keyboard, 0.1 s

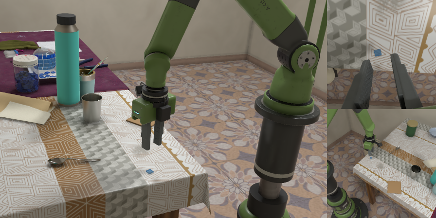R 5 529 925, 0 100 1, 73 -1 69, 30. Camera 598, 3 41 91, 100 -7 0

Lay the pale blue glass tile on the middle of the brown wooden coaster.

> d2 f14 s5 e1
